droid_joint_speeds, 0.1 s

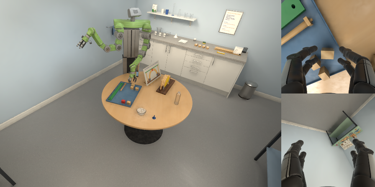R joints 70 8 70 74 128 137 67, 267 -713 564, 24 -66 -71, 94 -3 34, 126, tips 18 -74 147, 18 74 147, -18 74 147, -18 -74 147. L joints -35 -13 64 30 29 -96 5, 417 -39 77, 0 0 -100, -51 86 0, 57, tips 18 37 147, 18 -36 147, -18 -36 147, -18 36 146. Torso joints 820. Base. Camera 2306 -318 1332, -77 17 -61, 17 98 6

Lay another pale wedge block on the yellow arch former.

[0.00, 0.01, -0.01, -0.01, 0.01, -0.01, 0.01, 0.00, 0.000, 0.000, 0.000, 0.000, 0.000, 0.000, 0.000, 0.000, 0.000, 0.000, 0.000, 0.000, 0.02, 0.14, -0.17, -0.08, 0.01, 0.10, -0.11, 0.55, 0.000, 0.000, 0.000, 0.000, 0.000, 0.000, 0.000, 0.000, 0.000, 0.000, 0.000, 0.000, -0.001, 0.000, 0.000, 0.00]
